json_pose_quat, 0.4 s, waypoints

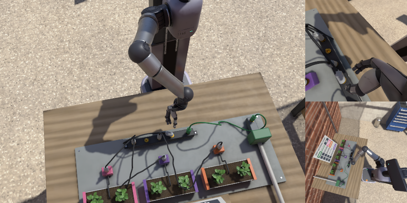R 501 -201 924, 68 -21 -70, -73 -26 -63, 38, tips 13 14 104, 20 64 106, 5 65 105, -8 34 56. Base. Camera 987 -450 2263, -42 13 -90, 30 95 0
{"arm": {"position": [0.501, -0.201, 0.924], "rotation": [0.150, -0.709, 0.589, -0.358], "gripper": 0.038, "thumb": [0.013, 0.014, 0.104], "index": [0.020, 0.064, 0.106], "middle": [0.005, 0.065, 0.105], "ring": [-0.008, 0.034, 0.056]}, "base": [0.000, 0.000, 0.000]}

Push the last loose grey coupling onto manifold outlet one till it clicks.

{"arm": {"position": [0.530, -0.225, 0.898], "thumb": [0.013, 0.014, 0.105], "index": [0.021, 0.064, 0.106], "middle": [0.005, 0.064, 0.106], "ring": [-0.008, 0.034, 0.055]}}
